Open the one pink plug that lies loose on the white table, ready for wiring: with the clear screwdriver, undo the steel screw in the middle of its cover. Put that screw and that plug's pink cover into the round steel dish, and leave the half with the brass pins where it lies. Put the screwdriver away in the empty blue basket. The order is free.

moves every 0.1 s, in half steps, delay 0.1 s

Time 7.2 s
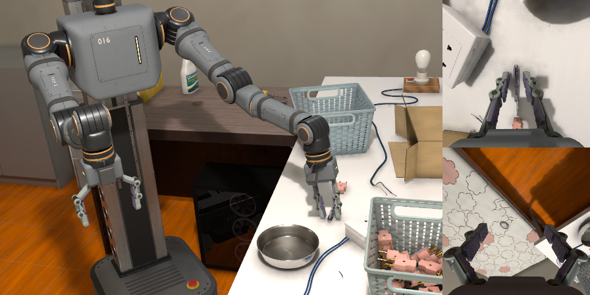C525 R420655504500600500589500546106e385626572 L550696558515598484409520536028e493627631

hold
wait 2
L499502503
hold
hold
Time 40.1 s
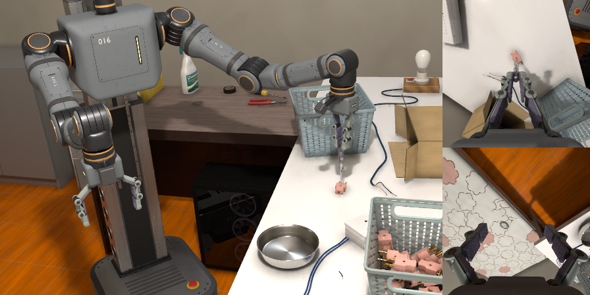C525 R421655504500600500589500546106e385626573 L565664593500600500453500588011e508626648

L497498497500638500500
L497498497500638500500
L497498497500638500500
L495496498500638500500
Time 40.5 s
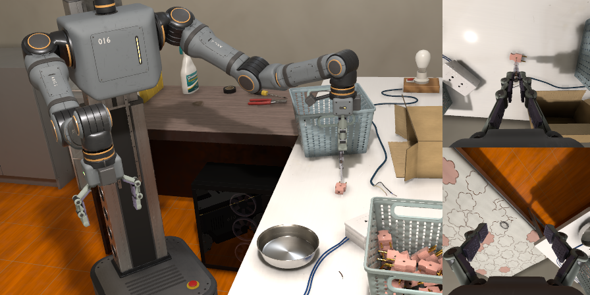C525 R421655504500600500589500546106e385626573 L565664592500600500538500593011e508626647

L493496499500638500500
L493496499500638500500
L493498499500638500500
L492498501500638500500
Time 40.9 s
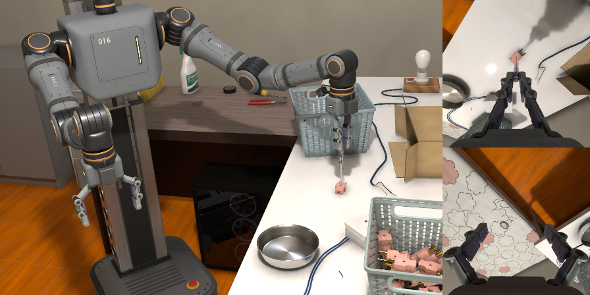C525 R421655504500600500589500546106e385626573 L565664591500600500595500531011e508626647

L492498501500638500500
L493496503500638500500
L493496503500630500500
L495496504500590500500
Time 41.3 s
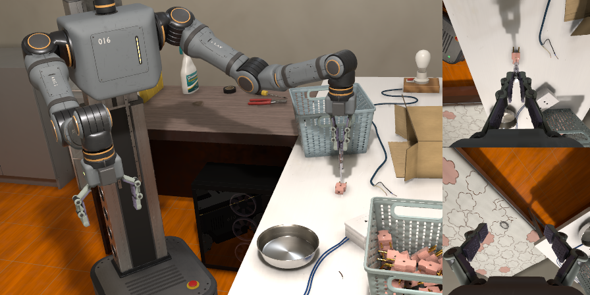C525 R421655504500600500589500546106e385626573 L564663592500600500590500457011e508626648

hold
L496498502
L496498502
hold
L496498502500508500500
